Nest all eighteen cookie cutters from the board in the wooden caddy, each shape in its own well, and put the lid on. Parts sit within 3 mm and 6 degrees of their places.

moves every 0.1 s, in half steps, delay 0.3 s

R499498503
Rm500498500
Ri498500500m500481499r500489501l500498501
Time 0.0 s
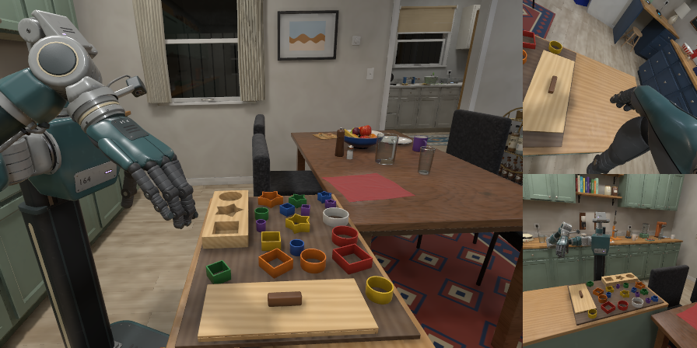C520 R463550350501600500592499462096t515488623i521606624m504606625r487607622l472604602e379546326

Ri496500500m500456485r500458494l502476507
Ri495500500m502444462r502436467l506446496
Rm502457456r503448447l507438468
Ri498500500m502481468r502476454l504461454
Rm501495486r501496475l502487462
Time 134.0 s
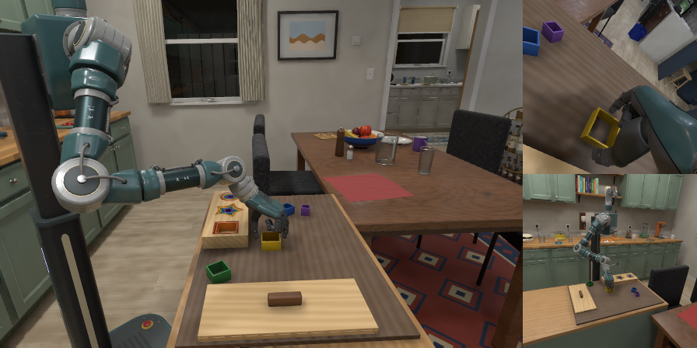C520 R509612432501600499600499501042t515507625i515586626m507543574r490540566l479539559e413556388

Rt500499500
Rt500503499i501493499m500500499r500500499l500500499
Rt500507499i501488498m500500497r500500497l501500497
Rt500510498
R498492501t501513498i501488498m500500497r500500497
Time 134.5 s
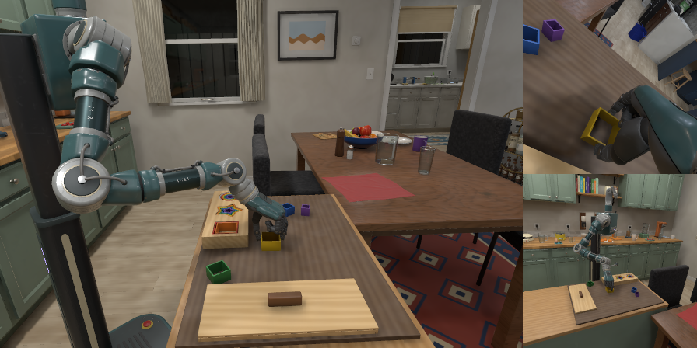C520 R509613432501600499600499501033t515514625i515579626m507543574r490540566l479539559e413556388

R498480501m500500497r500500497l501500498
R498466501t501513499m500500497l500500498
R498452501t501512499m500500497r500500497l500500498
R486452504m500500497r500500497l500500498
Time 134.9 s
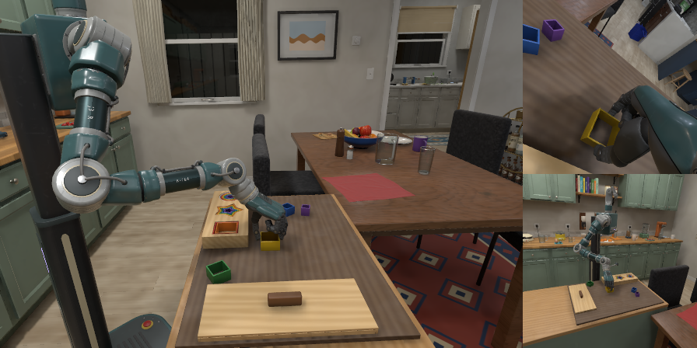C520 R509612432501600499600499501032t515513624i515576625m507543571r490540563l479539557e413556388

R462462511
R434474519500498500500t501513499m500500497r500501497l500501498e459490487
R413480527e443488490
R403490528500496500500e426490498
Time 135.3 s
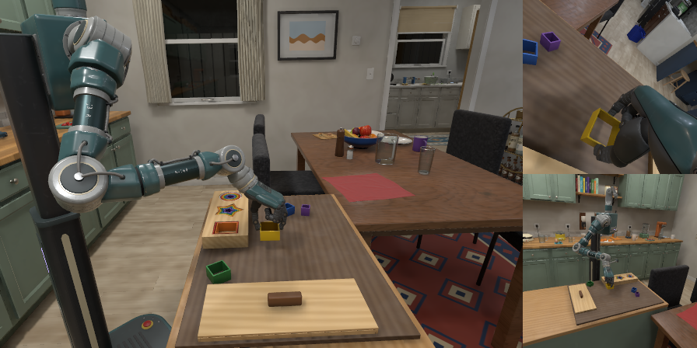C520 R508604432501600499600499501032t515513624i515576625m507543567r490540560l479539554e413554385

R400498528t501512499m500501498r499501499l500501499e419490505
R412504525e429488506
R435508520499498503500e446490507
R462508514m500501499r500502499l500501499e470494504
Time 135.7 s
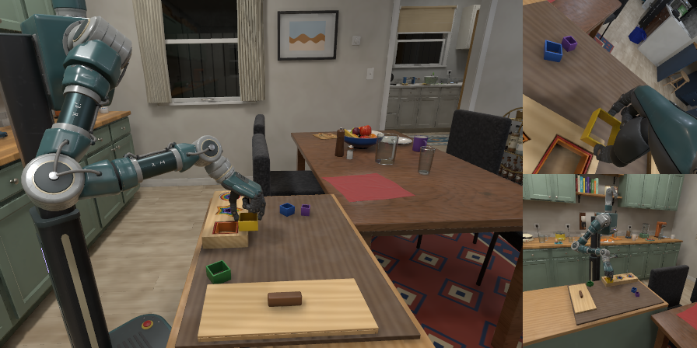C520 R491600437501600499600499503032t515513624i515576625m507543564r491541557l479540552e400552384

R485506507500498500500
hold
R498500501
hold
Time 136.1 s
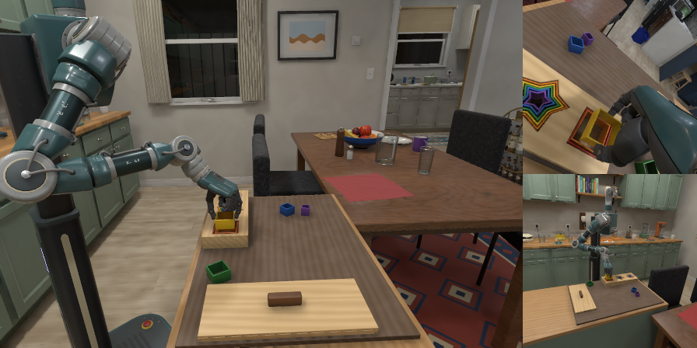C520 R476601441500600498600500504033t515513624i515576625m507545563r490542556l478541551e388550386

R500500504501502502500
R505500509501504502500
R507502508498504501500
R503504505
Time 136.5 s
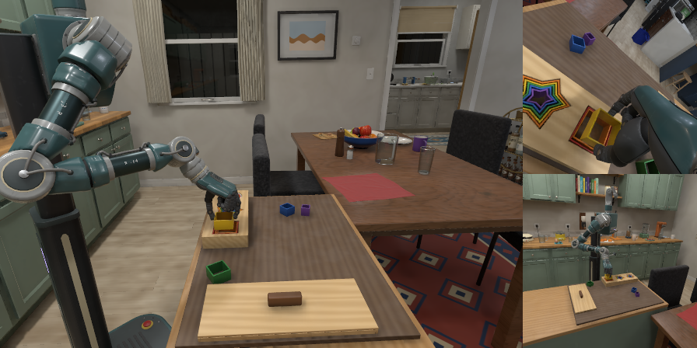C520 R476601441501600499600499505033t515513624i515576625m507545562r490543556l478542551e387550386

R499506503
R498506501
R499510503
R499518503
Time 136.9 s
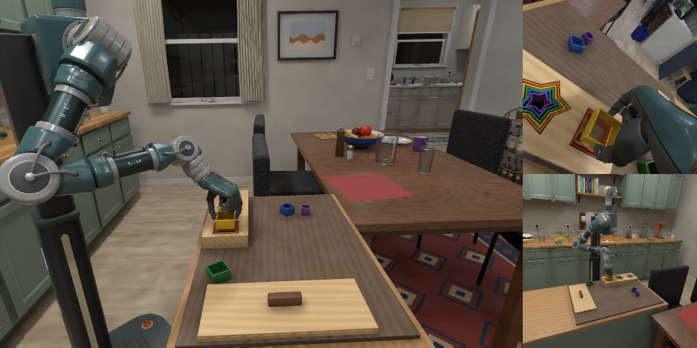C520 R477601442500600498600500502033t515513624i515576625m507545562r490543556l478542551e388552388

R498520501
R496520498500498500500
R495514499502496499500
hold
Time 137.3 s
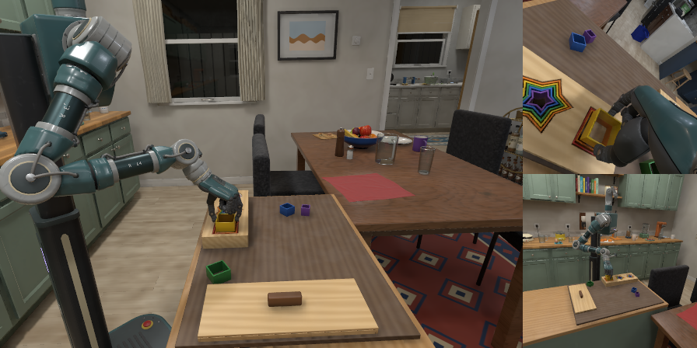C520 R477604442500600498600500502033t515513624i515576625m507545562r490543556l478542551e388552388

R498502501
hold
hold
R501500502
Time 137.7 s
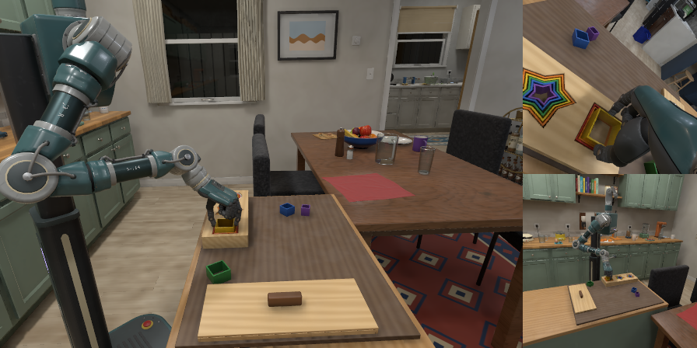C520 R476607441500600499600500504033t515513624i515576625m507545562r490543556l478542551e387551388

R504500502t501510499i501491499
Rt500503500i500497500
R501498502500498500500t500499500i500501500
Rt500498500i500501500
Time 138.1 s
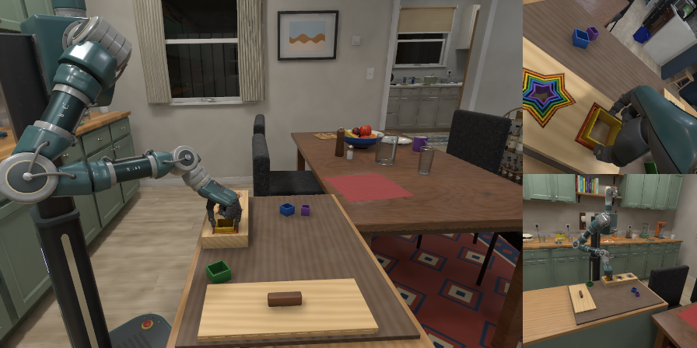C520 R476607441500600499600500504033t515513624i515576625m507545562r490543556l478542551e387551388

Rt500498500i500502500
R499492503t500498500i500502500
R499484498
R498480480498494501500t500501500i500502500m500499503r500498502l500499502
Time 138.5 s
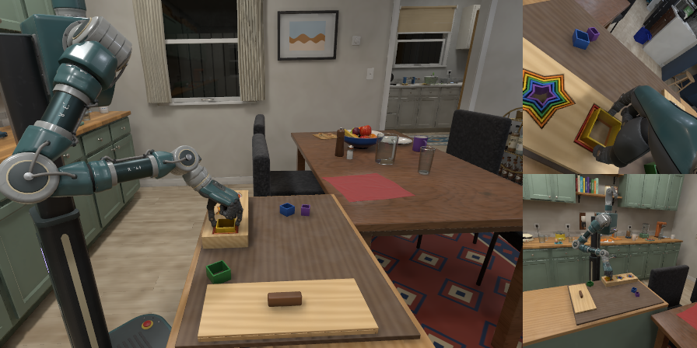C520 R477607441500600499600500505036t515511624i515578625m507545562r490543556l478542551e388551387

R499480459498486501500i500502500m500498507r500499504l500499503
R497484429500476500500m500499508r500498507l501498506
R496490409500468500500m500499507r500499506l500499504
R496494409500468500500m500500505r500500504e511388421
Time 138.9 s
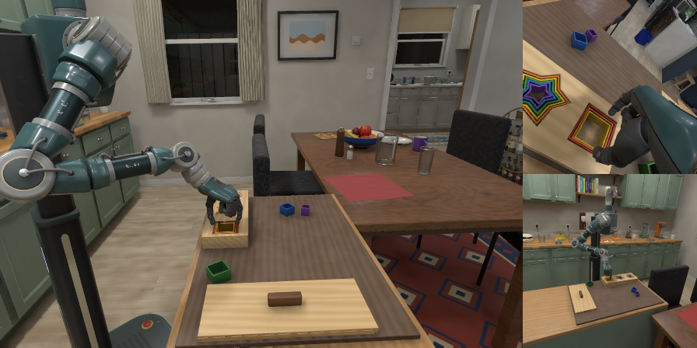C520 R477604439500600499600500508037t515510624i515580625m507545564r490542557l478541552e388549385

R498496419500470500500m500500504r500500502l500500502e501414451
R498500424500472500500r500500502e480452482
R499508421499474498500e467484504
R498516419499474498500r500500502l501500501e470498509
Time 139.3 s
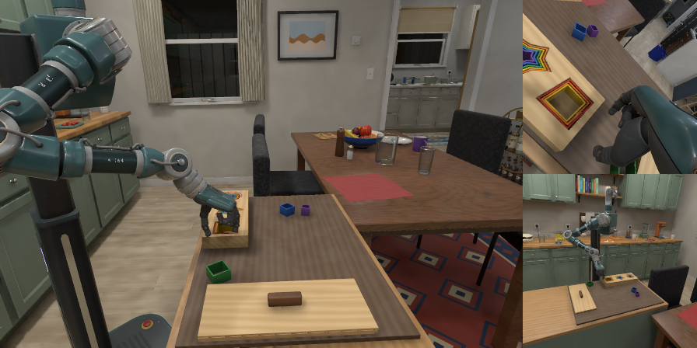C520 R476602420500600499595501530036t515511624i515581625m507543572r490541563l478540556e390528367

R499518433500476500500r500499501e487502506
R500516453500482500500l500500501e498502501
R500512477500488500500l500499501e504502500
Re503500498
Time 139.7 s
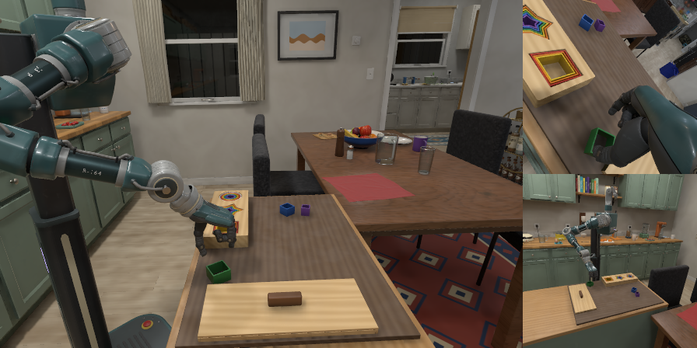C520 R476604402501600498588500548037t515511624i515581625m507543574r490541565l478540558e384522366

hold
hold
hold
hold
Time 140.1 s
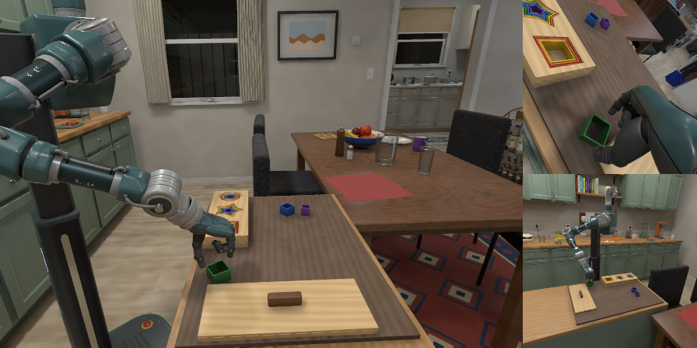C520 R476606397501600499584500554037t515511624i515581625m507543574r490540566l478539559e384522366

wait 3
R501514506e500524512
R503530505e497542523
R503532505e498544524
R500526504501500502500t500503500i500497500e499534522
R500514504t500508500i500492500e499526517
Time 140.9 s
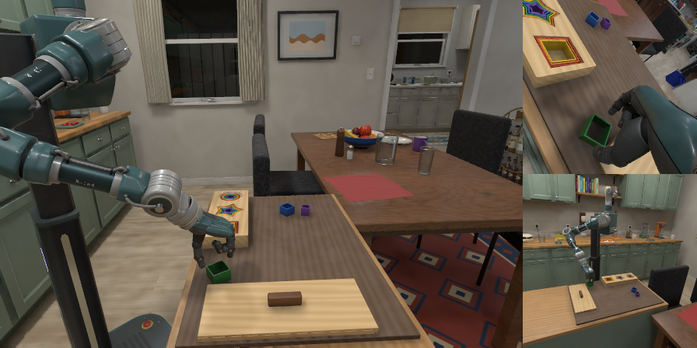C520 R476607398501600499584500554037t515511624i515581625m507543574r490540566l478539559e384524367

Rt500512500i500488500e497518514
Rt500511500i500493500e496516512
R499500503t499499500i500499500e496514512
Rt500502499i501495499m500500499e498510508
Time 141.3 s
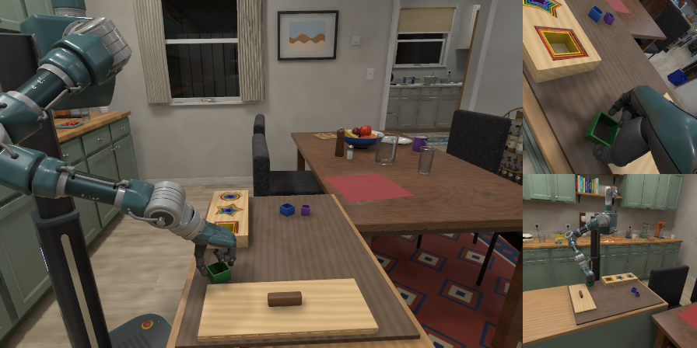C520 R476613398500600500584500554032t515514625i515579625m507543574r490540566l478539559e383532372

Rt500507498i501490498m500500497r500500497l501501498
Rt501511498i501488498
R501496502m500500497r500500497l501501497
R501486502t501512498i501488498m500500497r500500497e495508508
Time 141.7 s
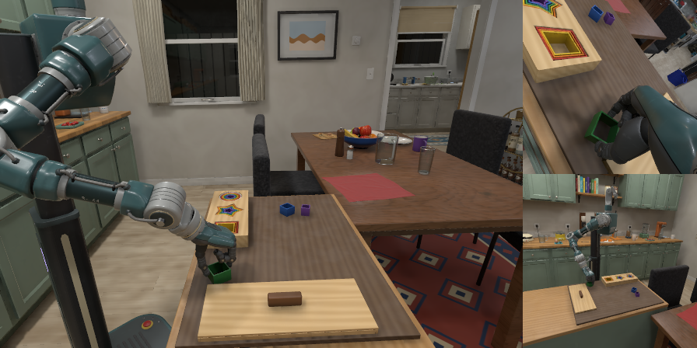C520 R476613398500600500584500554027t515517625i515575626m507543574r490540566l478539559e381535375

R499474503m500500497r500500497l500500498e488514514
R499460505m500500497r500500497l500500498e489500504
R500450507m500500497r500500497l500500498e496478486
R501456521498506501500e497484490
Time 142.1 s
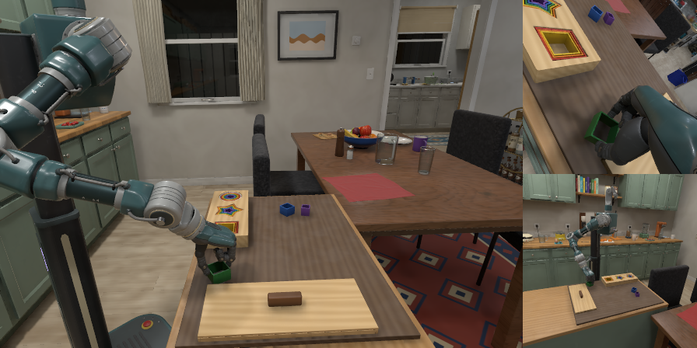C520 R476612398500600500584500554026t515518624i515573625m507544570r490540562l479540556e381535375

R499470545500514500500m500500497r500501497l500501498e489510513
R499482575500526500500e480546547
R499486599499534498500e475576583
R498492613499538498500m500501498r499501499l500501498
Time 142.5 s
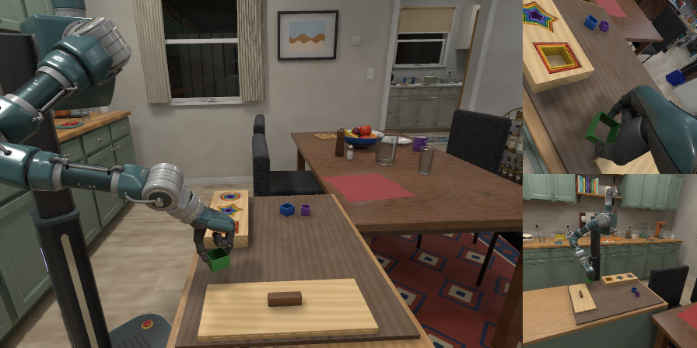C520 R476603400500600499585501553025t515518624i514573625m507544567r490540559l479540554e378533375

R499498618500540500500e490580607
R501502609500538500500e505556579
R502504592497534499500m500501499r500502499e513540553
R501506567497524499500e515526533
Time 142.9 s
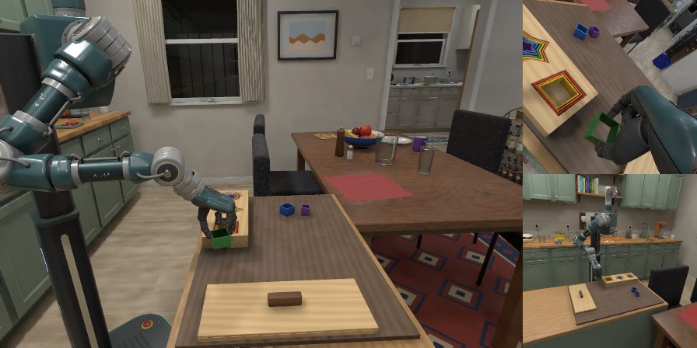C520 R476600419500600499595500532026t515518624i514573625m507544564r490541557l478541552e373547392

R499506545500516500500e512516516
R497504523500508500500e508508505
hold
hold
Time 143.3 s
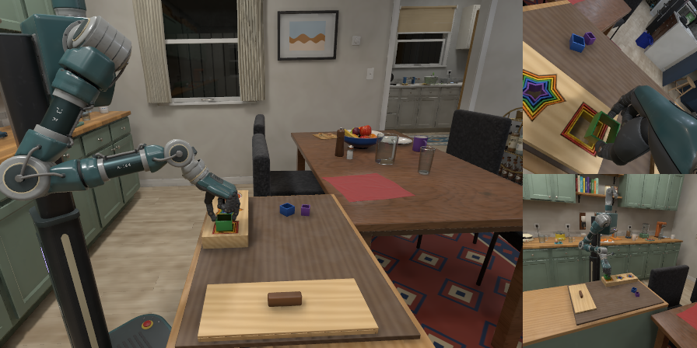C520 R476600439500600498600500508026t515518624i514573625m507545563r490543556l478542551e375557405

hold
hold
hold
R499500498
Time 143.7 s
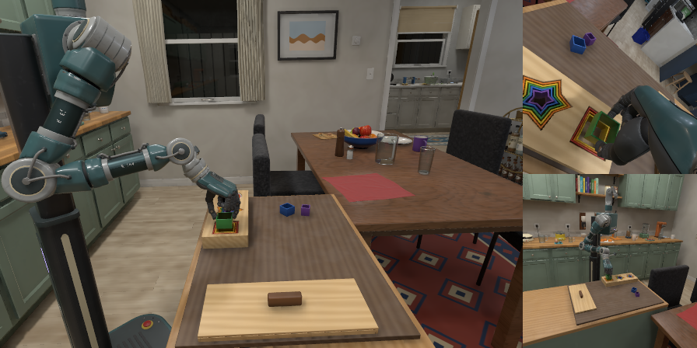C520 R476601441500600499600500504026t515518624i514573625m507545562r490543556l478542551e376558406

hold
hold
hold
R501502506e509500492
R503502510500498500500e516500483
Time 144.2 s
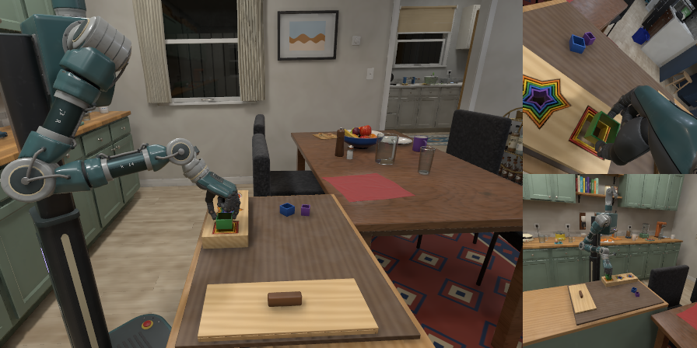C520 R476601441500600498600500505026t515518624i514573625m507545562r490543556l478542551e375558406

R502502508e515496479
R500504504e513494478
R499506503e511494479
R499508503e509494480
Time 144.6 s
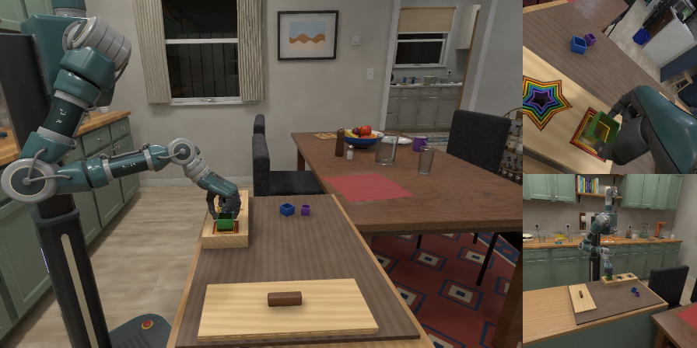C520 R477601442500600499600500505026t515518624i514573625m507545562r490543556l478542551e377558404

R498514501e509494483
R498520501e509494483
R500522500e510494482
R499522498e509494483
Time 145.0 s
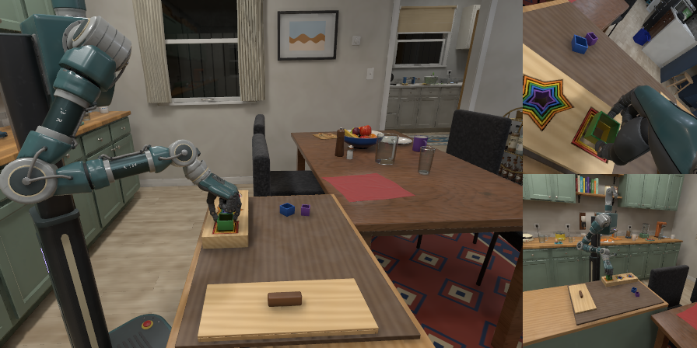C520 R477603442501600498600500506026t515518624i514573625m507545562r490543556l478542551e379557400

R499512498e506496487
hold
hold
R499498503
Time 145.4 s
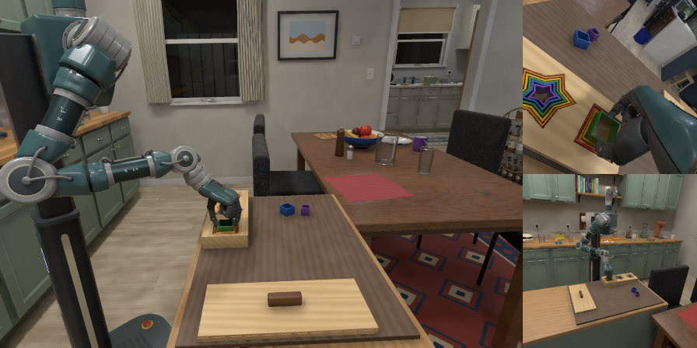C520 R477607441500600498600500506026t515518624i514573625m507545562r490543556l478542551e381555397

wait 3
R500498504
hold
R499500503
Rt499512498i502488498
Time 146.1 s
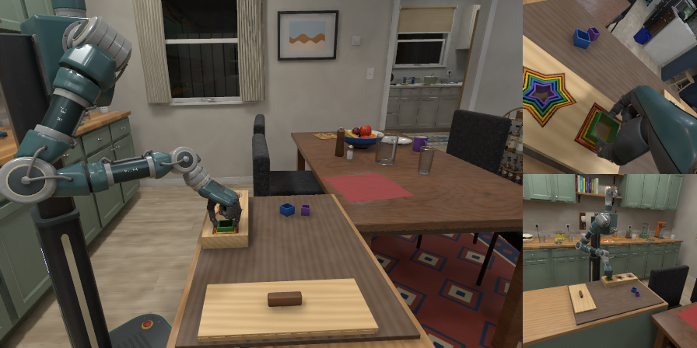C520 R477607441500600498600500505026t515518624i514573625m507545562r490543556l478542551e381555396

hold
Rt500506499i501494499
Rt501500500i499500500e510494485
Rt501499500i499501500
Rt501498500i500502500e514490480
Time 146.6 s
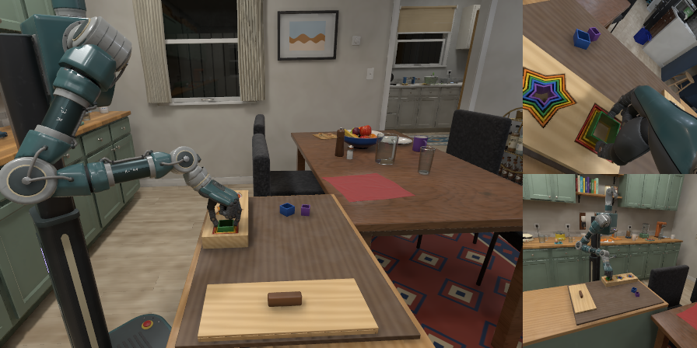C520 R477607442500600499600500506026t514518624i515573625m507545562r490543556l478542551e381555396

R499496503t500498500i500502500e516490476
R499486503t500497500i500502500e518490475
R507480508500498500500t500499500m500500501r500500501l500500501e524494478
R520478518500492500500t500501500i500501500m500499505r500498504l500498504e538502486
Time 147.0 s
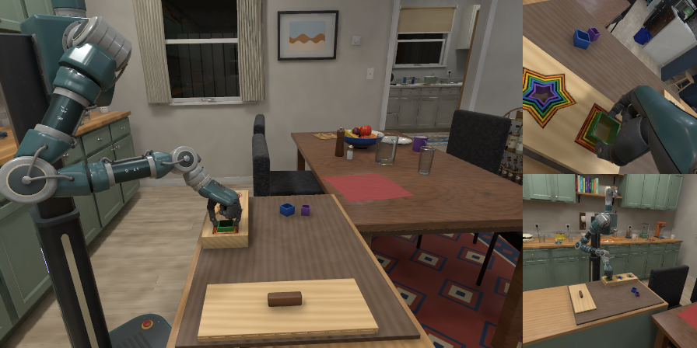C520 R477607442501600498600500505029t515516624i514575625m507545562r490543556l478542551e383554394

R538482536500486500500i501501500m500498507r500499503l500499503e561514493
R555488549500478500500m500498507r500498506l501498505e587520497
R571492560500472500500m500499507r500499505l500500503e606520501
R579496565500470500500r500500504l500500503e616516507
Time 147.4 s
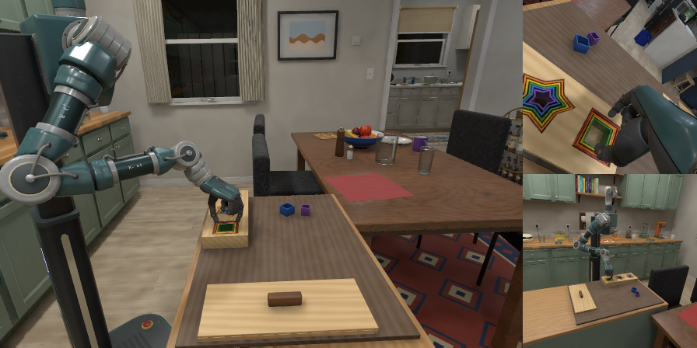C520 R479604443501600499600499508032t515515624i514577625m507545564r490542557l478541552e388553390

R581498568500470500500r500500502l500500502
R579498569500470500500r500500502
R579500569502468499500l501500501
R579506569502468499500m500500501r500500502l501500501
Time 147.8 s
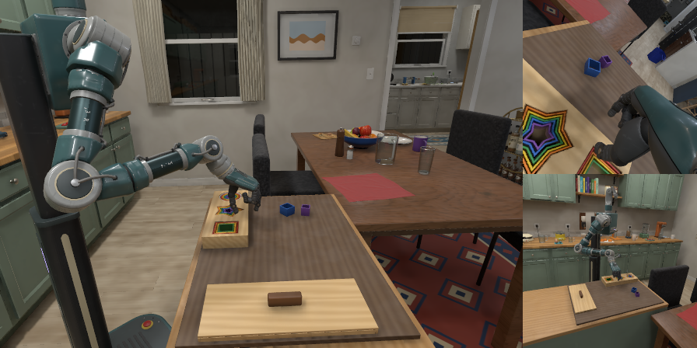C520 R493602455501600498596500527030t515516624i515578625m507543573r490541563l478540557e410557390

R577510566502470499500
R568514559502474499500
R551514546502480499500l500499501
R533510531502486499500
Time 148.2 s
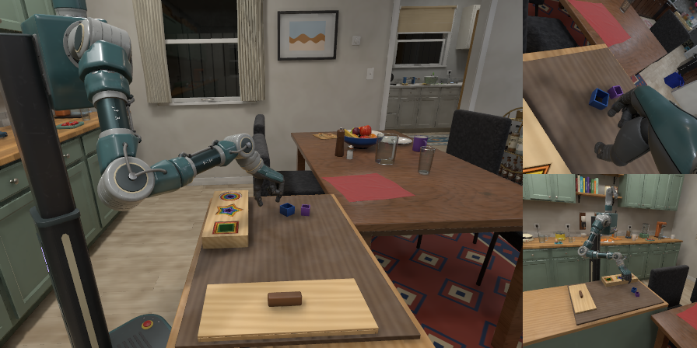C520 R511602469501600498588500548030t515516624i515578625m507543574r490540565l479540558e434558396

R516506518502490499500
R504502507
hold
hold
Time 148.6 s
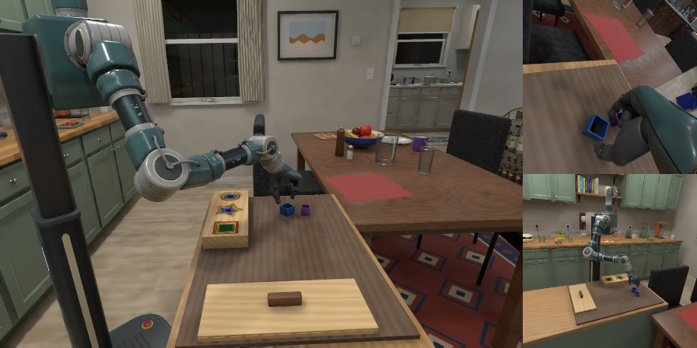C520 R524605479501600499579500561030t515516624i515578625m507543574r490541566l479539559e447556404

hold
hold
R495498499
hold
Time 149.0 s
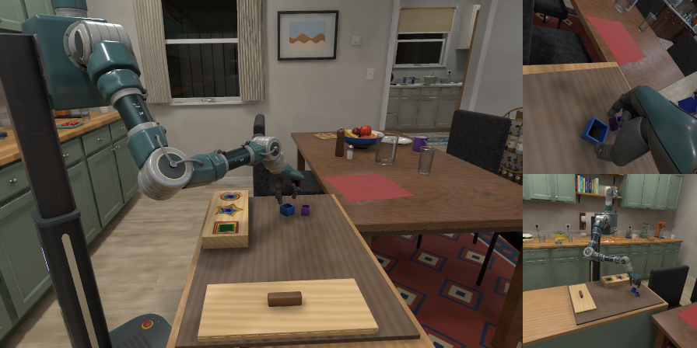C520 R525606480501600499578499563030t515516624i515578625m507543574r490541566l479539559e448556404

R496498500
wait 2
R498514501
R499530503497502499500
R499532503
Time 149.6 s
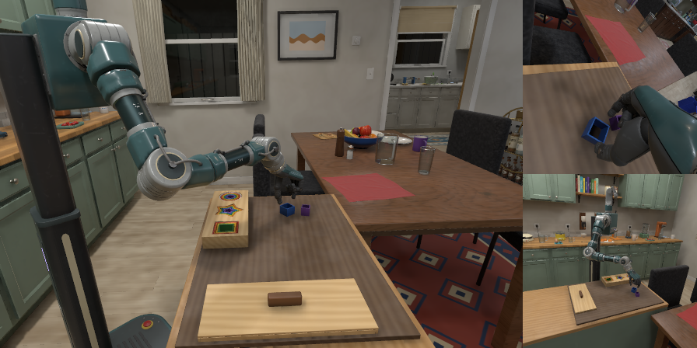C520 R524606480501600499578499563030t515516624i515578625m507543574r490541566l479539559e448556404

R498524501t500503500i500497500
R497514499t500508500i500492500
R497504499t500512500i500488500
Rt500508500i500492500
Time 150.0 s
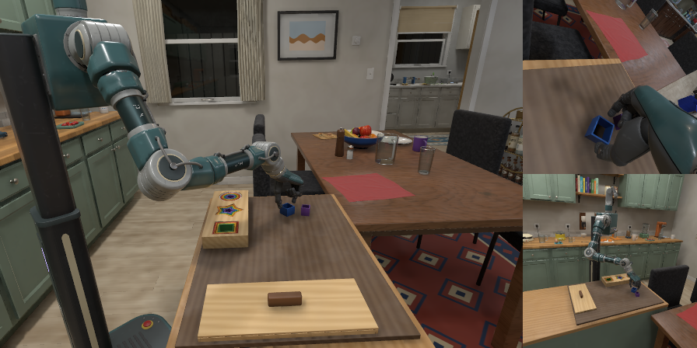C520 R525611480501600498578500562030t515516624i515578625m507543574r490541566l479539559e448557406

Rt500503499i500496499m500500499r500500499
Rt500506498i501492498m500500497r500500497l501501498
Rt501510498i502489497
Ri502490498m500500497r500500497l501500497
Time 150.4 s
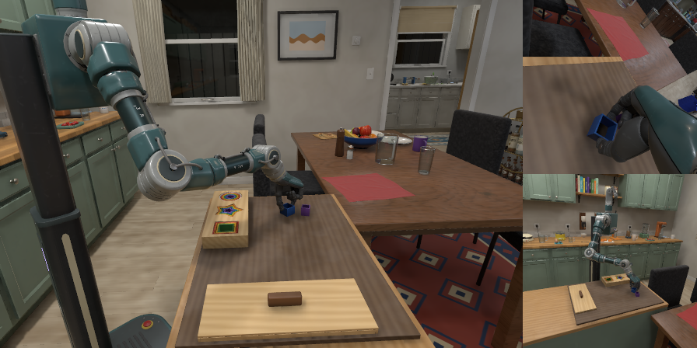C520 R525613480501600498578500562020t515523625i515571626m507543574r490541566l479539559e447558407

R497496499t501512498i501489498m500500497r500500497l500500498
R497486499m500500497l500500498
R497472499m500500497r500500497l500500498
R498458501m500500497r500500497l501501498
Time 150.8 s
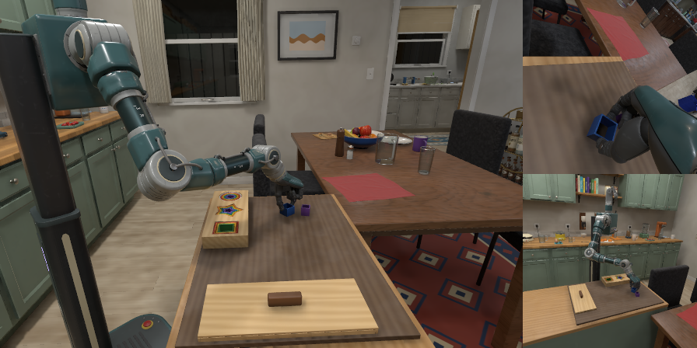C520 R525613480501600498578500562019t515523624i516570625m507543571r490540563l479539557e447558407

R495450499
R484456489500492500500m500500497r500501497l500501498
R468468475501482502500
R447478459501472502500
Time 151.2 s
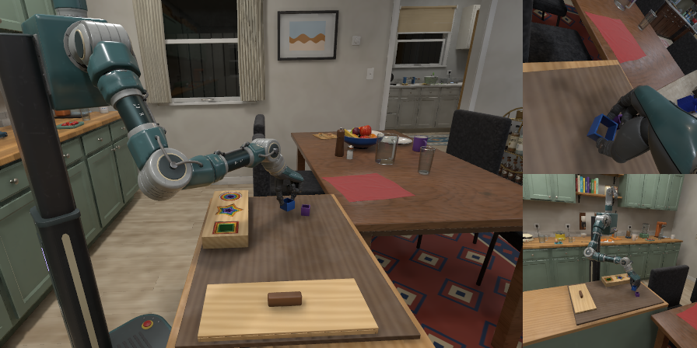C520 R525606480501600498578500562019t515523624i515570626m507543567r490540560l479540554e448557405

R432484445500464500500m500501498r499501498l500501498
R421490435500458500500
R415494432500454500500
R413496433501452502500e475416417
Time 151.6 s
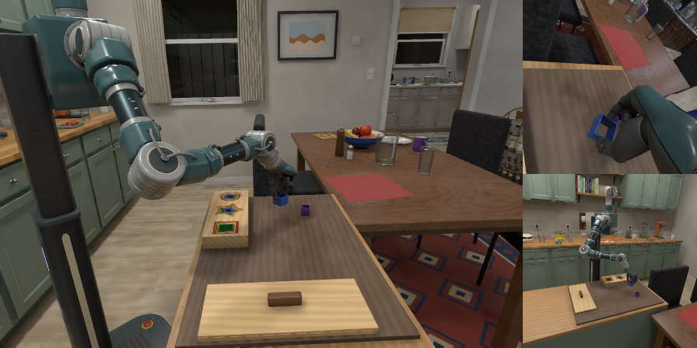C520 R516600474501600499568500573019t515523624i515570625m507543565r490541557l479541553e447551395

R415498432501452502500
R416502431500452500500
R416504431500454500500
R423506439500458500500e453464465
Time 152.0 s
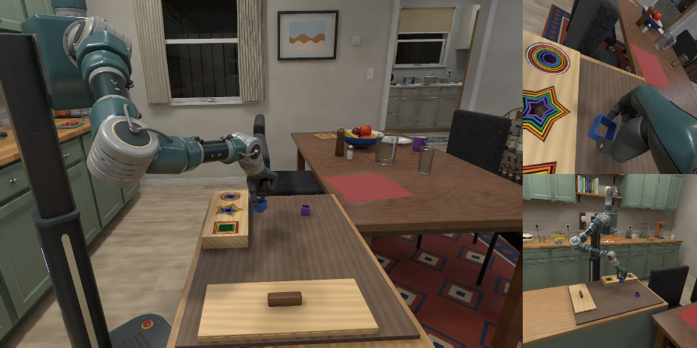C520 R499599459501600499539500592019t515523624i515570625m507544563r490542556l478542551e442535375

R433506447498464501500e438502482
R451506462498472501500e440522494
R467506476500482500500e454524502
R485504490500490500500e478514502
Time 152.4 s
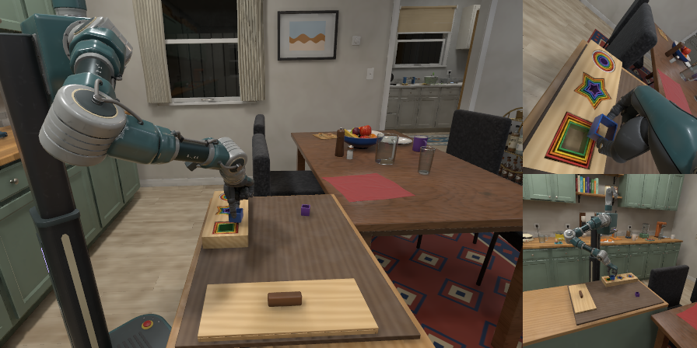C520 R482600445502600500507500600019t515523624i515570625m507544563r490542556l478542551e434521365

R495502499e495506503
R501500502498500501500
hold
hold
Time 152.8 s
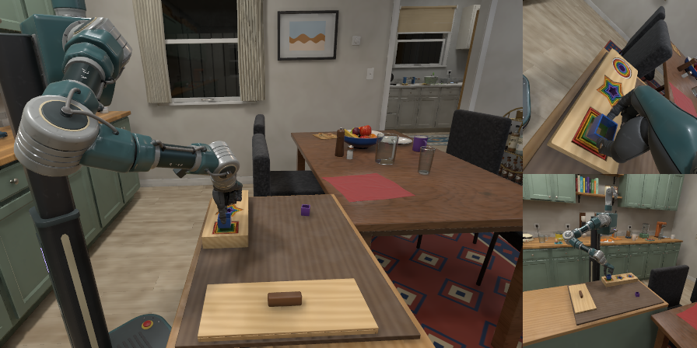C520 R476601441502600500495500600019t515523624i515570625m507544563r490542556l478542551e424525364

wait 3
R499500503
hold
hold
R499500505
R500502507500498500500
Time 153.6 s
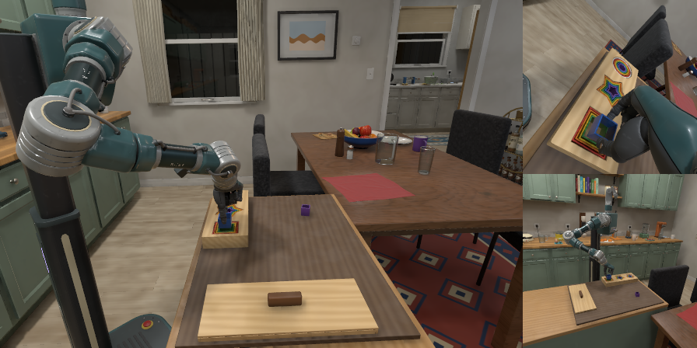C520 R476601441501600500496501600019t515523624i515570625m507544563r490542556l478542551e424525364

R500502507
R499502503
R499506503
R499510503
R498514501
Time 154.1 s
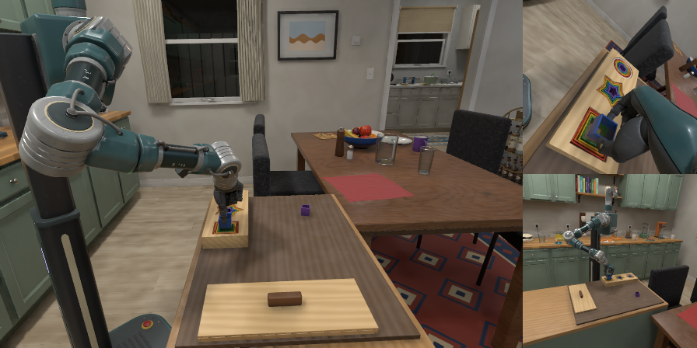C520 R476601442501600500495500600019t515523624i515570625m507544563r490542556l478542551e425525364

R498518501
R499520498
R499518498
R499512498
